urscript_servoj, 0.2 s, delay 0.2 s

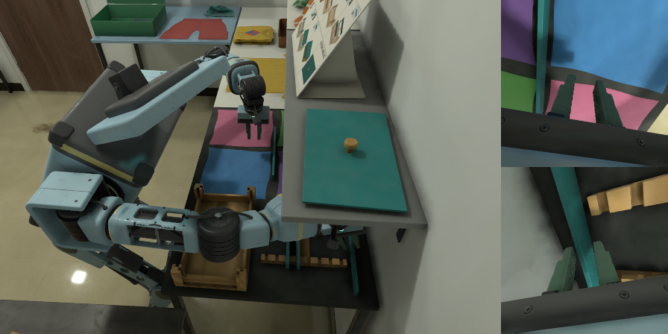R joints 125 8 -103 47 84 -63 -47, 756 -101 34, 40 1 -91, -91 0 -40, 26. L joints 123 66 -81 127 -85 98 -26, 416 293 99, 0 1 -100, -100 -5 0, 26. Torso joints 309. Base. Camera 563 -700 910, -12 71 -70, 99 14 -3
servoj([2.1769, 0.1331, -1.7955, 0.8147, 1.4627, -1.1044, -0.8234]) # right
rq_move(195) # right
servoj([2.1433, 1.1497, -1.4066, 2.2120, -1.4852, 1.7064, -0.4551]) # left
rq_move(195) # left
set_torso([0.309])
set_base([0.000, 0.000, 0.0000])

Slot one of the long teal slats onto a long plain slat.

servoj([2.1606, 0.1203, -1.7931, 0.7847, 1.4593, -1.0937, -0.8376]) # right
